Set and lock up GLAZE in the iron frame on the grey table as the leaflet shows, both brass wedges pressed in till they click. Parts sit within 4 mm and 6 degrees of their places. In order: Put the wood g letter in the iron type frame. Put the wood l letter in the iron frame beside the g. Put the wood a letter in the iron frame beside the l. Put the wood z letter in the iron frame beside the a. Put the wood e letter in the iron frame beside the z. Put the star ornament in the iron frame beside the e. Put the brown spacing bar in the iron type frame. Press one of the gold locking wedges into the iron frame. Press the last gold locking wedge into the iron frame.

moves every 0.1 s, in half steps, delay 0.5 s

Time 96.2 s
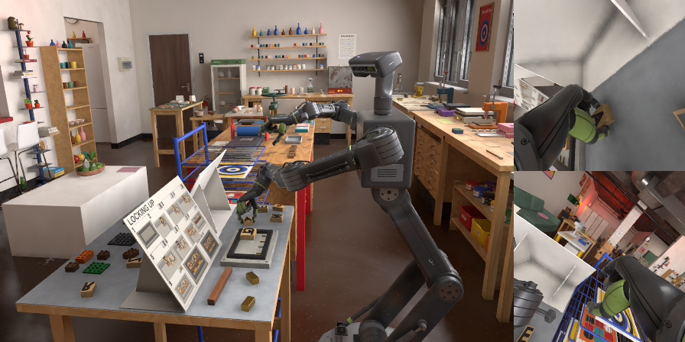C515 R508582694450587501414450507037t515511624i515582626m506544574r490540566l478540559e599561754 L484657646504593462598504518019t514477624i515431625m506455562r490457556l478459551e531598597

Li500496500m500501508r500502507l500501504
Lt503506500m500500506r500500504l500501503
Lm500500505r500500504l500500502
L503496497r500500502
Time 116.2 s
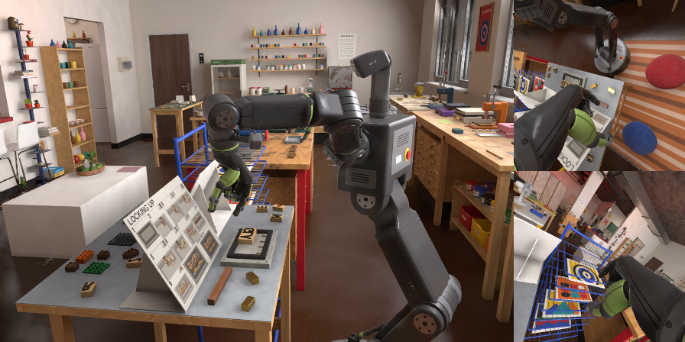C515 R542582706457587526429450549037t515511624i515582626m506544574r490540566l478540559e643560715 L474578470461591485436461433042t515493625i515414626m506457574r490460566l479461559e537532484

L528488480 B504536425
L525490485 B504531431
B505529435
B505527440
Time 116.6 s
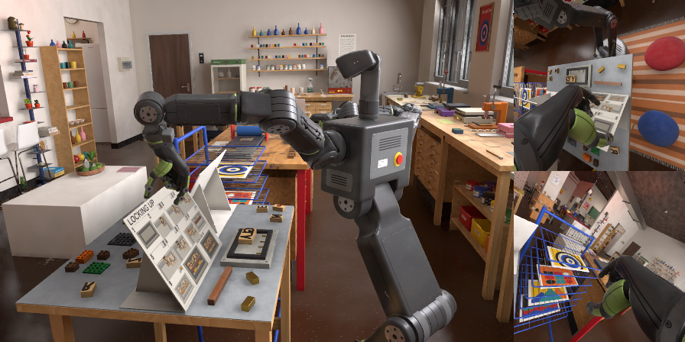C515 R558582708465587536442450565037t515511624i515582626m506544574r490540566l478540559e661560690 L434578494458591494422461451042t515493625i515414626m506457574r490460566l479461559e502531493

L486510506 B505526446
B504523455
B502520462
B500516470
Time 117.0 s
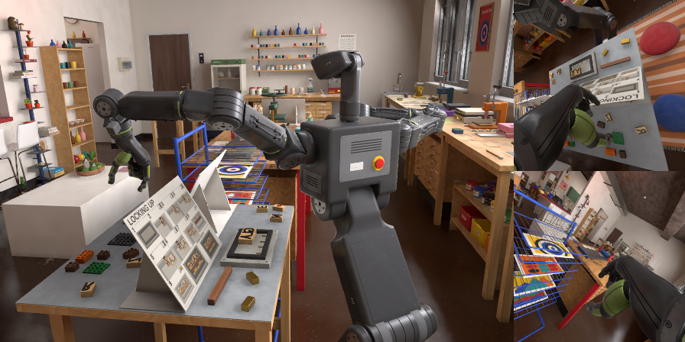C515 R577581701474586543460450576037t515511624i515582626m506544574r490540566l478540559e675561658 L406577522457590505413460470042t515493625i515414626m506457574r490460566l479461559e474529504

B498512478
B498507486
B499504493
hold
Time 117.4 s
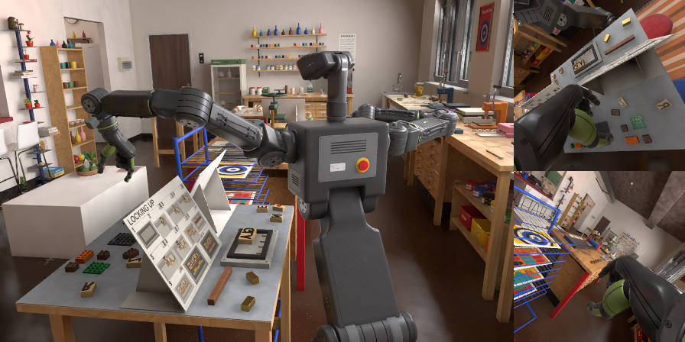C515 R585583699482587546472451583037t515511624i515582626m506544574r490540566l478540559e677561638 L387578552460591511409461486042t515493625i515414626m506457574r490460566l479461559e453529520

hold
hold
hold
hold
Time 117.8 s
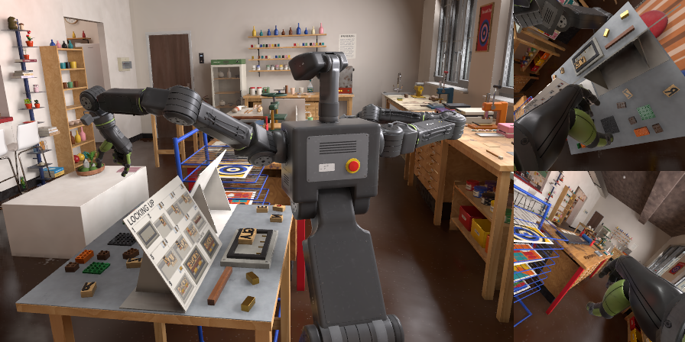C515 R591582694485587548479450584037t515511624i515582626m506544574r490540566l478540559e678562625 L383577562460590515408461492042t515493625i515414626m506457574r490460566l479461559e447529525

R497500494 L501522493500500494500
R499502496 L504544493501500487500
L505568489501500482500
L505588486501500476500
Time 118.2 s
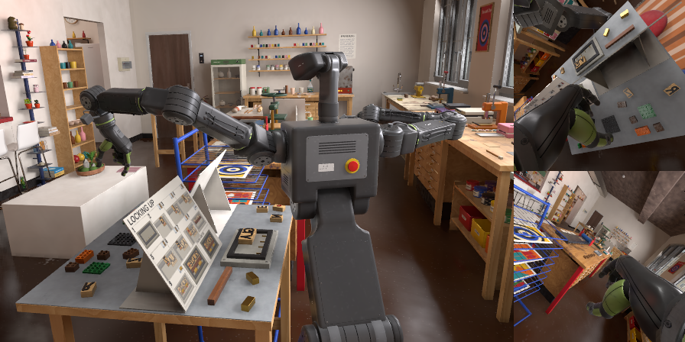C515 R592582695485587548479450584037t515511624i515582626m506544574r490540566l478540559e678562624 L383577563460590515408461492042t515493625i515414626m506457574r490460566l479461559e446529525

L505602486502500475500
L507610487502498475500
L507612487501498476500
L504612490501500479500
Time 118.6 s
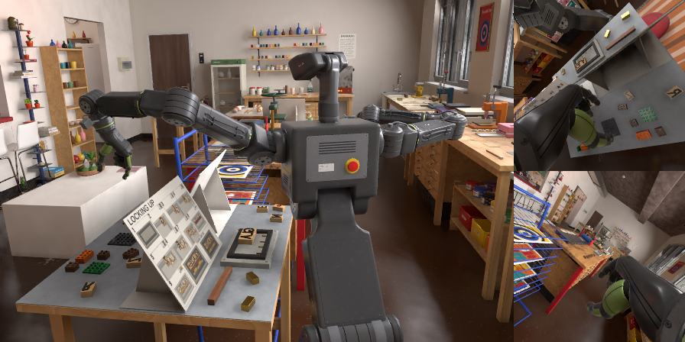C515 R592582694485587548479450584037t515511624i515582626m506544574r490540566l478540559e678562624 L384581562464592515407465492042t515493625i515414626m506457574r490460566l479461559e445530525

L503614491500500483500
L501612493500500486500
L500608494501500487500
L498598493501500487500
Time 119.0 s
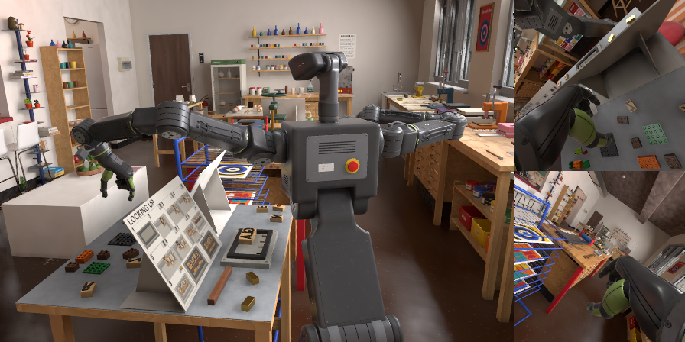C515 R591582694485587548479450584037t515511624i515582626m506544574r490540566l478540559e678562624 L386602560481597517402483491042t515493625i515414626m506457574r490460566l479461559e439540527

L498576493500500492500
L497552494
L497528494500500497500
hold
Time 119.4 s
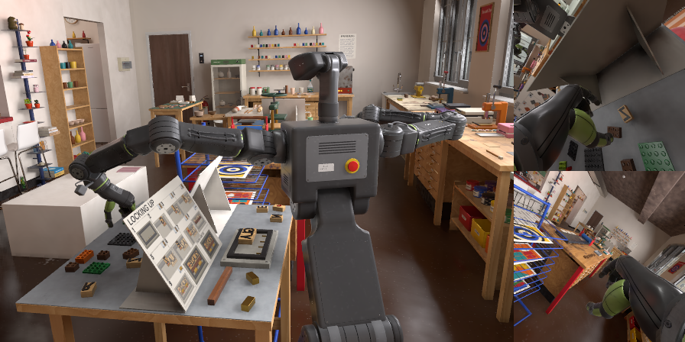C515 R592582695485587548479450584037t515511624i515582626m506544574r490540566l478540559e678562624 L388626559495598517401496491042t515493625i515414626m506457574r490460566l479461559e431551533

hold
hold
hold
hold
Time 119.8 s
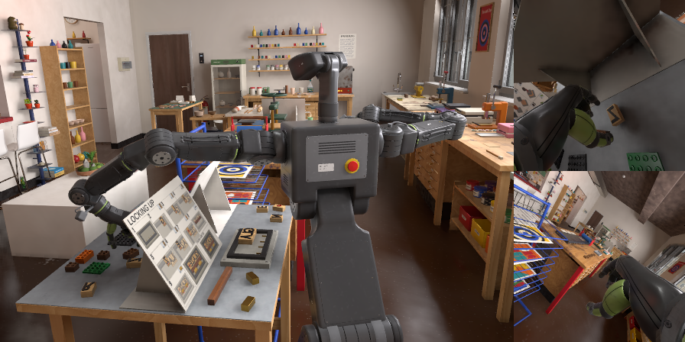C515 R591582695485587548479450584037t515511624i515582626m506544574r490540566l478540559e678562624 L388642559501598518400503491042t515493625i515414626m506457574r490460566l479461559e426560541

L494510494
L491512492
L491512492
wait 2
L508516500
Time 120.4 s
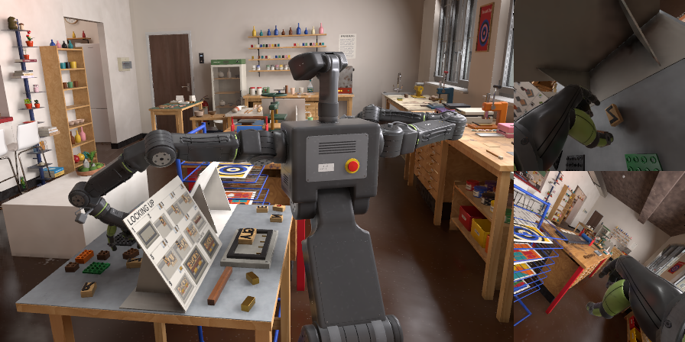C515 R592582695485587548479450584037t515511624i515582626m506544574r490540566l478540559e678562624 L389642559502598518401504490042t515493625i515414626m506457574r490460566l479461559e425561542

L518526504
L521534507e504500493
L518540507500502500500
L510542504
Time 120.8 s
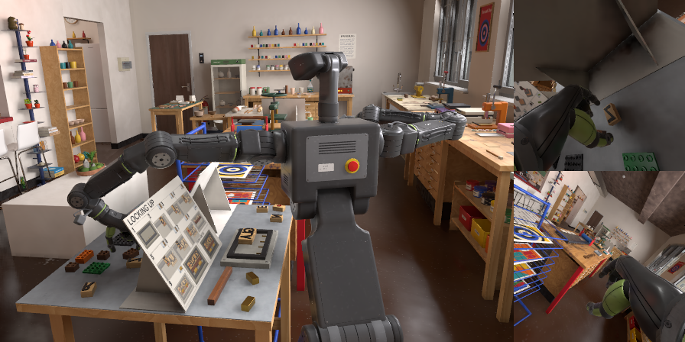C515 R592582695485587548479450584037t515511624i515582626m506544574r490540566l478540559e678562624 L388643558502598518401504490042t515493625i515414626m506457574r490460566l479461559e425562543

L503542500500500500500
L497536497
L496532496
L496522496
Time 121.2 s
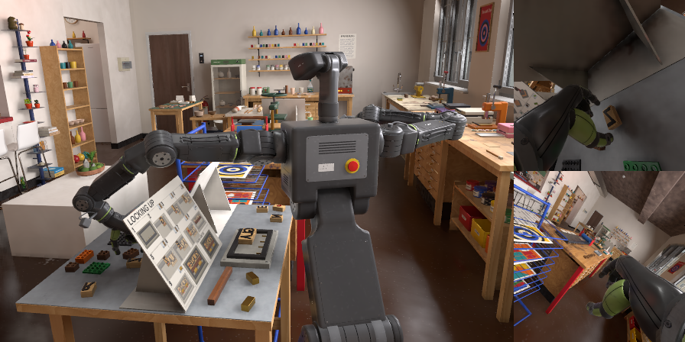C515 R592582695485587548479450584037t515511624i515582626m506544574r490540566l478540559e678562624 L392647559502598517401504490042t515493625i515414626m506457574r490460566l479461559e426561541

hold
hold
Lt500494500i500505500
Lt500488500i500511500
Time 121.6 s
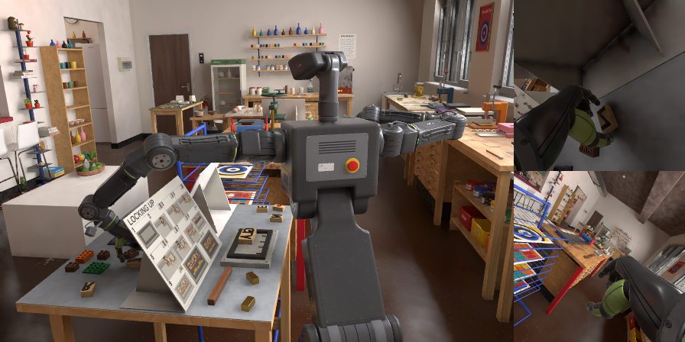C515 R592583695485587548479450584037t515511624i515582626m506544574r490540566l478540559e678561624 L393655560502598517400503491042t515493625i515414626m506457574r490460566l479461559e425564544

Li500511500
Lt500495500i500502500
Li500504499m500500499
Lt501491498i501511498m500500497r500500497l500500498
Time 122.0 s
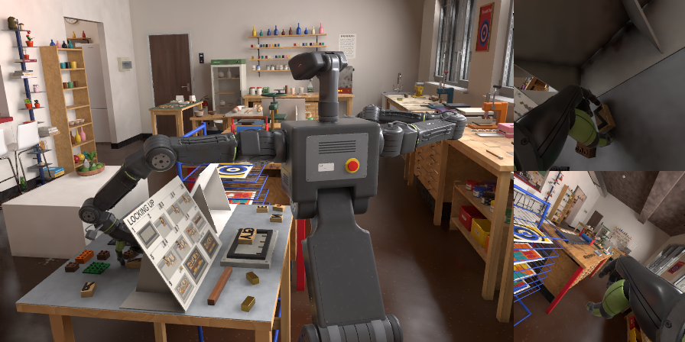C515 R592582695485587548479450584037t515511624i515582626m506544574r490540566l478540559e678561624 L393656560502598517400503491042t515493625i515414626m506457574r490460566l479461559e424565545

Lt501485497i501517497
Lm500500497r500500497l501500497
Lt501482497i502518497m500500497r500500497
Lm500500497l501499498
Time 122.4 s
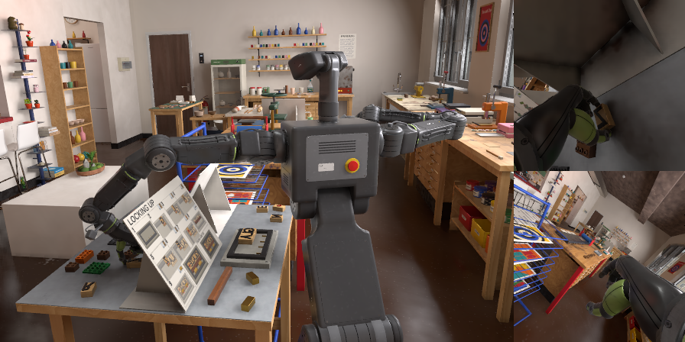C515 R592582695485587548479450584037t515511624i515582626m506544574r490540566l478540559e678561624 L393656560502598517400503491030t515484625i515421626m506457574r490460566l479461559e424565545

Lm500500497r500500497l500499498
Lm500500497r500500497l500500498
Lm500500497l500500498
L496504496m500500497r500499497l500499498
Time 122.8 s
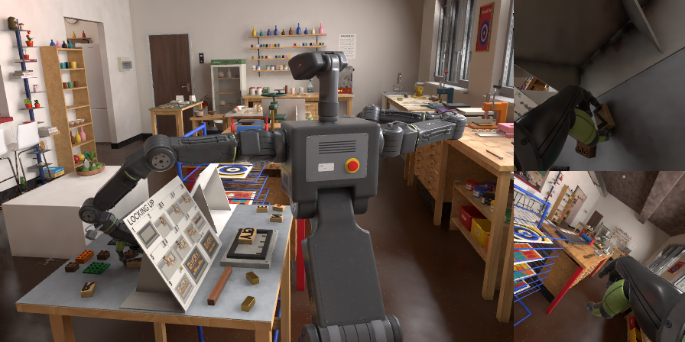C515 R592582695485587548479450584037t515511624i515582626m506544574r490540566l478540559e678561624 L393656560502598517400503491028t515483624i515424625m506457571r490460562l479460557e424565545

L496490496
L496472496m500499498l500499498
L496452496m500499498r499499499
L494434497501500501500
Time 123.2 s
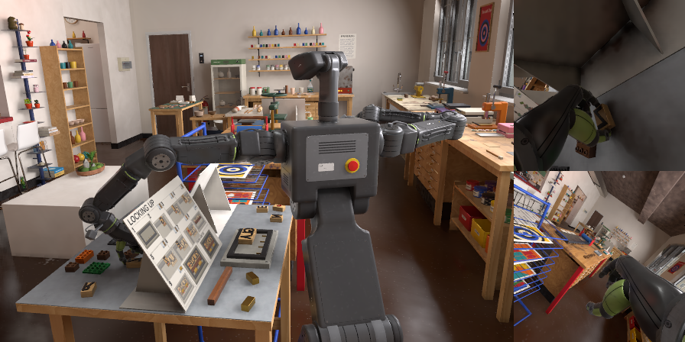C515 R592582695485587548479450584037t515511624i515582626m506544574r490540566l478540559e678561624 L393656560502598518400503491028t515484624i516424625m506457567r490460559l479460554e424565545

L491418497500500506500
L487410502500500508500
L484406502499500510500
L482404502499500510500
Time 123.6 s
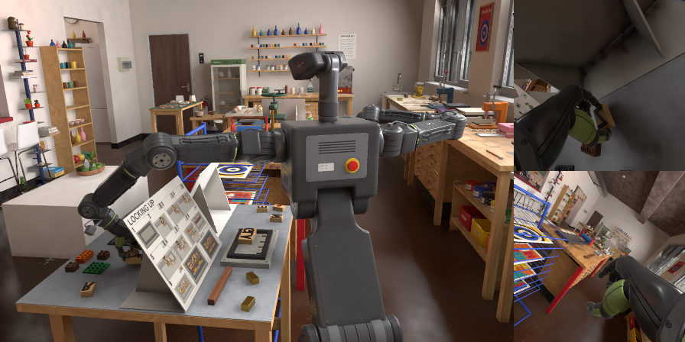C515 R592582695485587548479450584037t515511624i515582626m506544574r490540566l478540559e678561624 L393651560502598518400503491029t515484624i516424625m506456564r490459557l478459552e425563543

L482406502500500511500e515464493
L483404503499502513500e514466497
L483402506499502516500
L483404509499500518500
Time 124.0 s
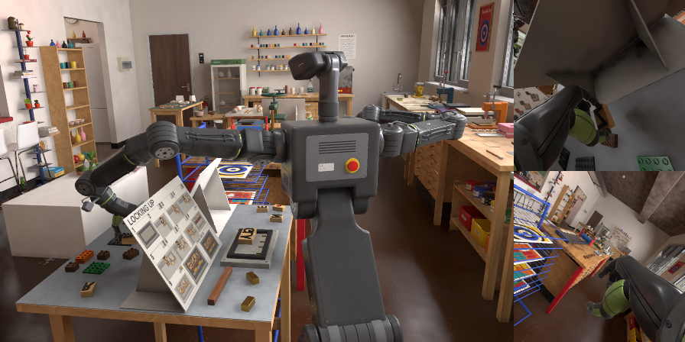C515 R592582694485587548479450584037t515511624i515582626m506544574r490540566l478540559e678561624 L391632561496598517400498491029t515484624i516424625m506456563r490458556l478458551e430553534

L483406512499500521500
L483408514498500523500
L485412516498500523500
L486424514499502521500
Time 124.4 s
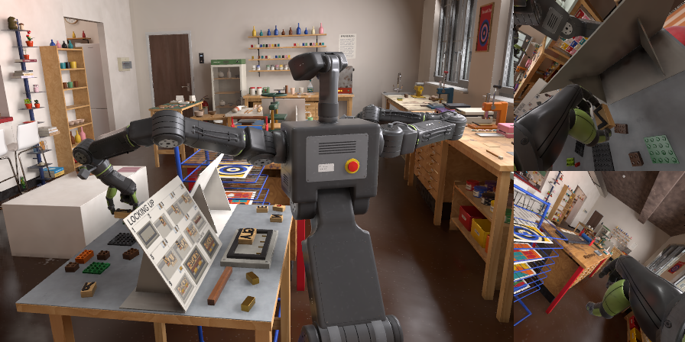C515 R592582694485587548479450584037t515511624i515582626m506544574r490540566l478540559e678562624 L388610562487598516401488492029t515484624i516424625m506456563r490458556l478458551e436544528

L489444509499502518500
L493464504500500511500
L494484500500500506500
hold
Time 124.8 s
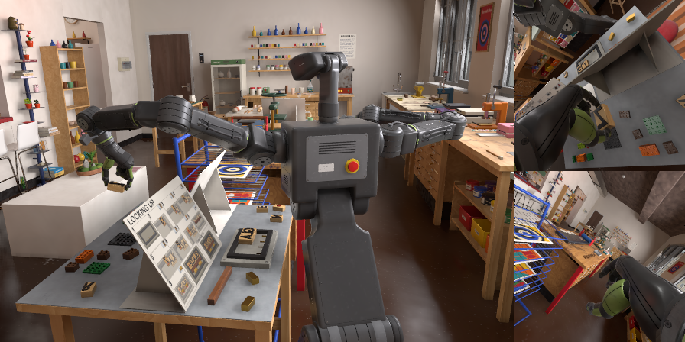C515 R592582695485587548479450584037t515511624i515582626m506544574r490540566l478540559e678562624 L384589565471595514404472492029t515484624i516424625m506456563r490458556l478458551e441535527

hold
hold
hold
hold
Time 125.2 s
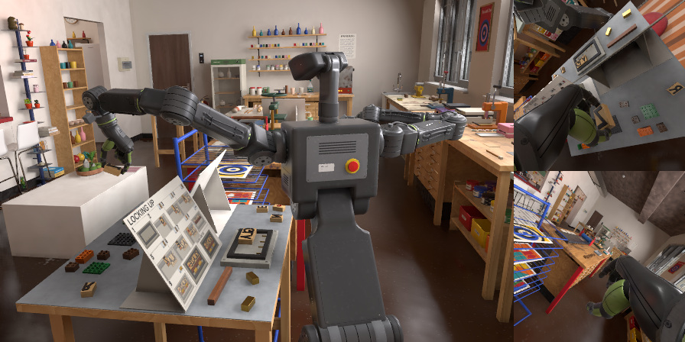C515 R592583695485587548479450584037t515511624i515582626m506544574r490540566l478540559e678562624 L383577567461591513408461493029t515484624i516424625m506456563r490458556l478458551e444529527

L497500497
hold
hold
L497502494
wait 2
B500499502
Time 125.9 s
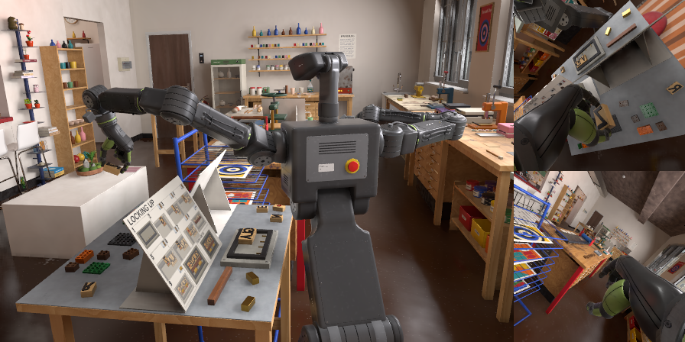C515 R592582695485587548479450584037t515511624i515582626m506544574r490540566l478540559e678562624 L382577568460591513408461493029t515484624i516424625m506456563r490458556l478458551e444529527

B500497507
B500493515
B500488523
B500484531
B500481538
B500478546
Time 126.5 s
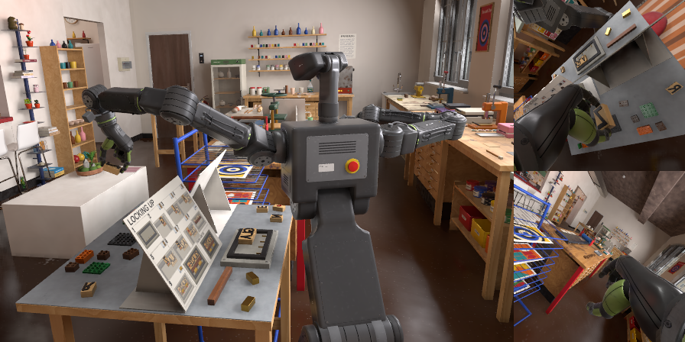C515 R591582695485587548479450584037t515511624i515582626m506544574r490540566l478540559e678562625 L382577567460591513408461493029t515484624i516424625m506456563r490458556l478458551e445529527

B501475553
B502471560
B502469565
B503466569
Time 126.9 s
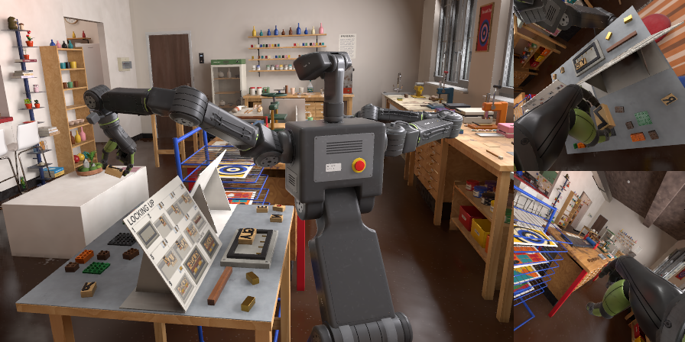C515 R588582698481587546473450582037t515511624i515582626m506544574r490540566l478540559e679562633 L389576555459591510409461486029t515484624i516424625m506456563r490458556l478458551e452529522

B503464574
B504461578
B504460580
B505458582
